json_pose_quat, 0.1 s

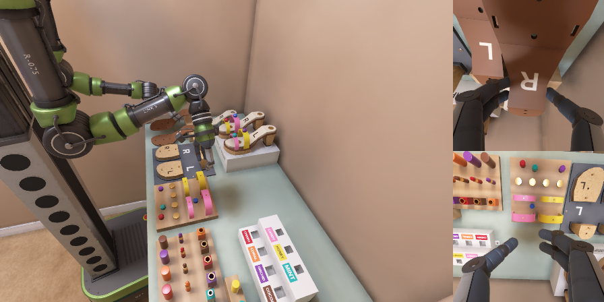R 393 -307 1047, 0 0 -100, 5 100 0, 32, tips 0 -25 146, 12 24 146, -12 24 146. L 470 248 904, 56 -11 -82, 19 98 0, 51, tips 0 34 145, 12 -34 146, -12 -36 147. Base. Camera 188 -795 1539, 39 66 -64, 88 -47 5
{"right": {"position": [0.393, -0.307, 1.047], "rotation": [0.002, 0.026, 1.000, 0.000], "gripper": 0.032, "thumb": [0.000, -0.025, 0.146], "index": [0.012, 0.024, 0.146], "middle": [-0.012, 0.024, 0.146]}, "left": {"position": [0.470, 0.248, 0.904], "rotation": [0.299, 0.093, 0.949, -0.028], "gripper": 0.051, "thumb": [0.000, 0.034, 0.145], "index": [0.012, -0.034, 0.146], "middle": [-0.012, -0.036, 0.147]}, "base": [0.000, 0.000, 0.000]}

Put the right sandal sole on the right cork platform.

{"right": {"gripper": 0.033, "thumb": [0.000, -0.026, 0.145], "middle": [-0.012, 0.025, 0.146]}, "left": {"position": [0.463, 0.186, 0.919], "rotation": [0.295, 0.093, 0.951, -0.027], "gripper": 0.036, "thumb": [0.000, 0.008, 0.137], "index": [0.012, -0.012, 0.141], "middle": [-0.012, -0.011, 0.141]}}
